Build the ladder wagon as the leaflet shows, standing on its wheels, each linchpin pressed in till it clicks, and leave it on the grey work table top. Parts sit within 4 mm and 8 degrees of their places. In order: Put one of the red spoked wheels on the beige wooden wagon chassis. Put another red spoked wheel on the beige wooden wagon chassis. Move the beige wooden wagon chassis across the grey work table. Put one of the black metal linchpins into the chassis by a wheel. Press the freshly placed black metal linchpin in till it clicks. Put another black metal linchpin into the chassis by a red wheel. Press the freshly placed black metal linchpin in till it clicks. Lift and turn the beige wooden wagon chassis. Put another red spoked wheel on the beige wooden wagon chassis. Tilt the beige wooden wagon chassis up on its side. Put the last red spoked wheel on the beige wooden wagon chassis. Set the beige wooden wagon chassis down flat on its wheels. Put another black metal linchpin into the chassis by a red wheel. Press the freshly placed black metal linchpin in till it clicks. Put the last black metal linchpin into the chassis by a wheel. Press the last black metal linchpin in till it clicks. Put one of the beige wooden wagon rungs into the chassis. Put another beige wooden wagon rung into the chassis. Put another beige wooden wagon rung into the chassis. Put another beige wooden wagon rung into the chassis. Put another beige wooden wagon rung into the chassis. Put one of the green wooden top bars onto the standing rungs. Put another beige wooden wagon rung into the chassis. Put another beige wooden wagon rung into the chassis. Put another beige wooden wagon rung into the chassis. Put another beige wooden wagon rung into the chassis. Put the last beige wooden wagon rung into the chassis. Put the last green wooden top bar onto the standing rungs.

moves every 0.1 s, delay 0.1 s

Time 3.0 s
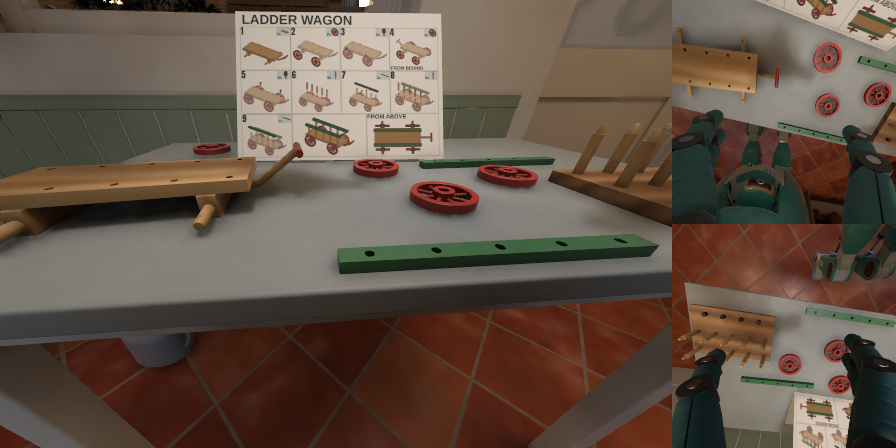C530 R585474300500600500404500471126t500425646i512574647m488574647e638440254 L497467317499600499596501529126t500575645i512426647m488426647e432422284 E484530

hold
R500498500 L500498500
R500493500e501502505 L500493500e500499502
R500487499e502499508 L500486499e501495502
R500481500501500500500e502494508 L500480499501500500500e502489501
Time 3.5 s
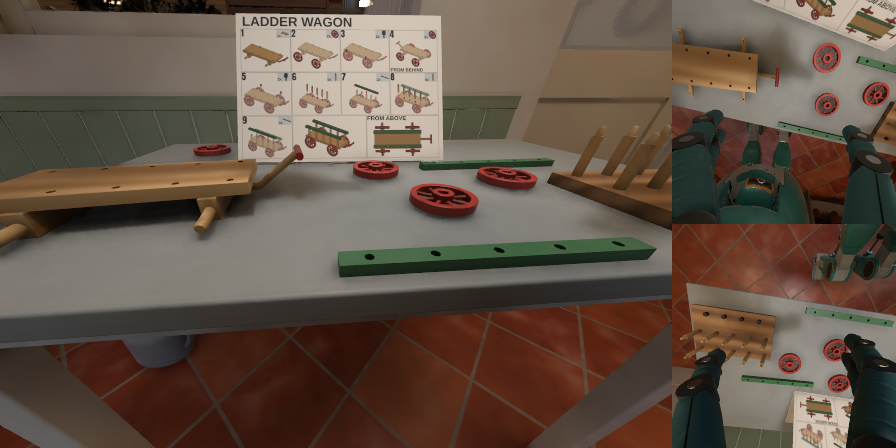C530 R585474300500600500404500472126t500425646i512574647m488574647e638442255 L497466317500600500596501529126t500575645i512426647m488426647e432423284 E484530

R500476500e501490509 L501476499e503485499
R500475499e500488508 L500475500e504482498
R500478499e500486506 L500477500e503482498
R500479500e500483503 L500479500e502481497
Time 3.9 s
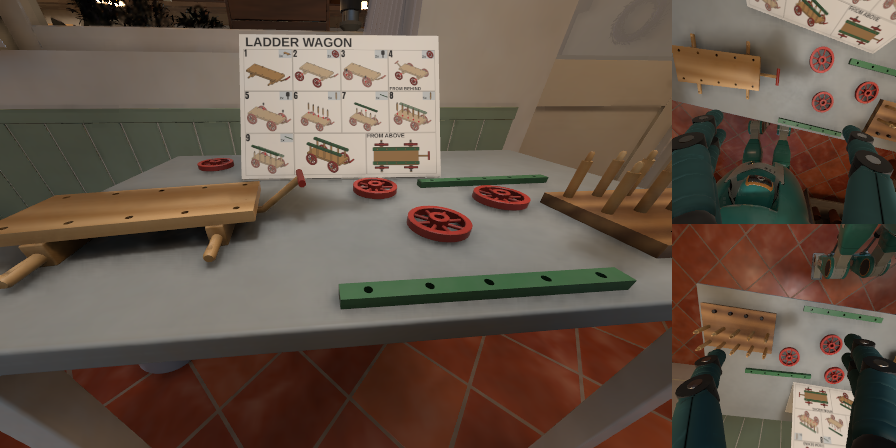C530 R586472299500600501404500472126t500425646i512574647m488574647e639447258 L497464316500600501596500529126t500575645i512426647m488426647e433425283 E484530

R500479500501500500500e500482501 L500480500501500501500e503481497
R501480499e501482500 L500480499e503481496
R501479499e500480500 L501478499e503479495
R500479500e500479499 L500479500e502479494
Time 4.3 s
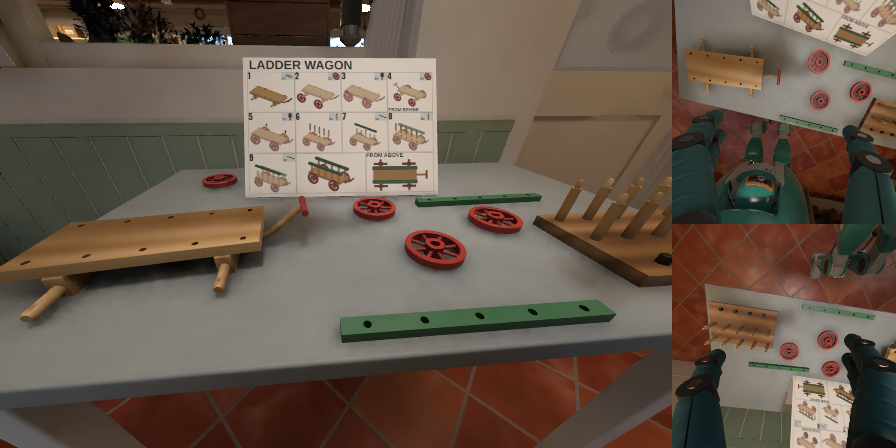C530 R586473297500600502404500472126t500425646i512574647m488574647e639449257 L498464314499600501596501529126t500575645i512426647m488426647e435427280 E484530

R500482500e500480499 L500481500e502481494
R500480499e501480498 L500480499e503480493
R500481500501500500500e501478497 L501480499e503479492
R500481500e501475495 L500481499e504479491
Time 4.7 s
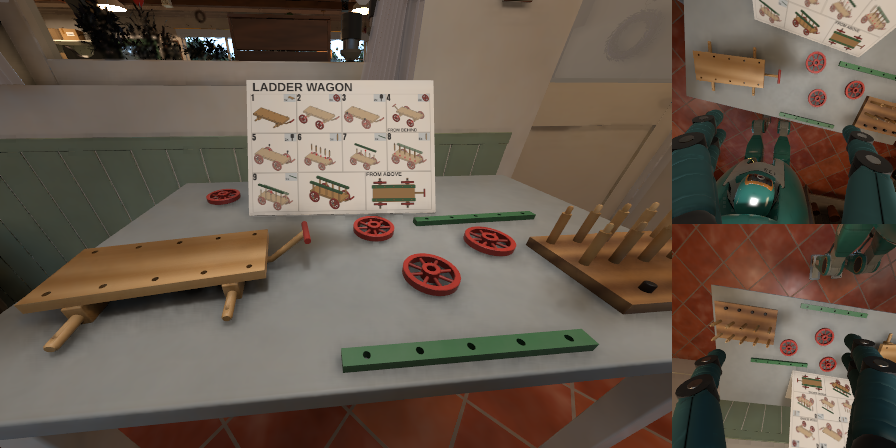C530 R587474296500600502404500471126t500425646i512574647m488574647e640450255 L498465313499600501596501529126t500575645i512426647m488426647e436428276 E484530

R500480499e501473494 L500480500e505479489
R500481500e500471493 L500482501e507480488
R500485501499500500500e500471492 L500487502e508483488
R500492501e499473493 L499494502499500500500e507489489
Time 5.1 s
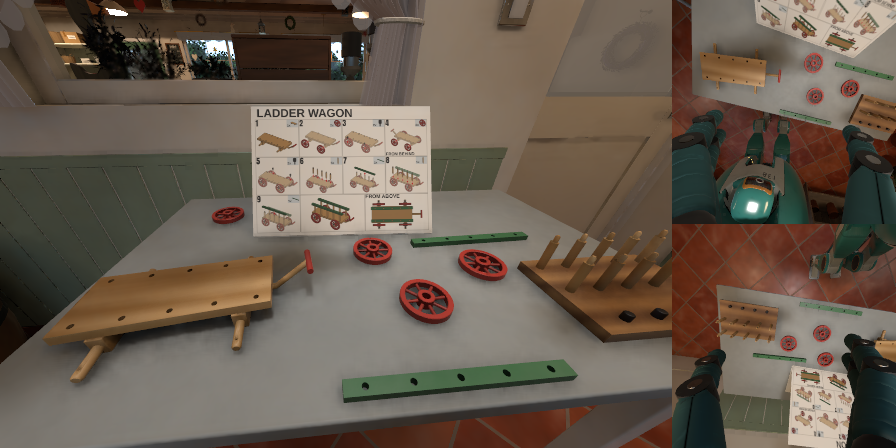C530 R587478295500600502404500471126t500425646i512574647m488574647e640452252 L499470312499600501596501529126t500575645i512426647m488426647e440431270 E484530

R500498502499500499500e499485497 L499501503498500499500e505498495
R500501502e499497502 L499504503
hold
hold
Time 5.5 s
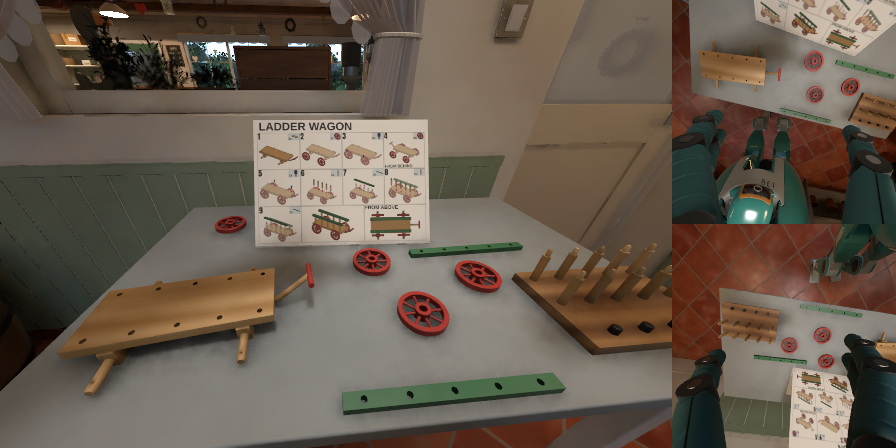C530 R587483295501600500404501471126t500425646i512574647m488574647e640449250 L498476313500600499596501529126t500575645i512426647m488426647e442435268 E484530

hold
R500499499 L500498498
E511504
E531513
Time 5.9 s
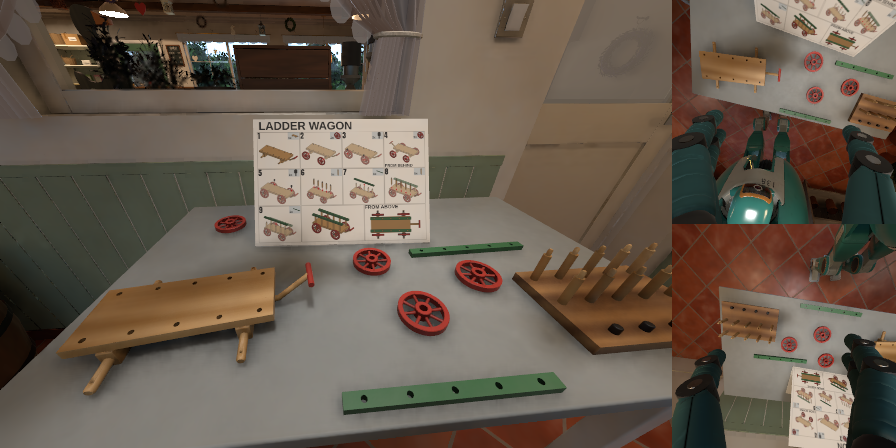C530 R587483295500600500404501471126t500425646i512574647m488574647e640450250 L498476312500600499596500529126t500575645i512426647m488426647e442435268 E484530

E550520
E553521
E537515
hold
